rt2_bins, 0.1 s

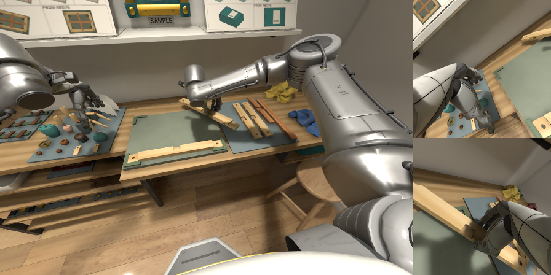R 704 -170 75, -2 -1 -100, 59 -81 0, 34, tips 14 26 134, 25 75 135, 6 75 135, -12 75 131. L 614 279 200, 0 0 -100, -100 0 0, 104, tips 9 10 133, 25 -112 135, 6 -113 135, -11 -113 131. Base. Head -13 46. Camera 134 -17 493, 67 -16 -72, -23 -97 0

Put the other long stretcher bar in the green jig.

0 137 146 128 129 129 152 208 128 128 128 128 128 128 128 128 128 128 128 128 128 128 128 128 128 128 0 128 128 128 128 128 128 128 128 128 128 128 128 128 128 128 128 128
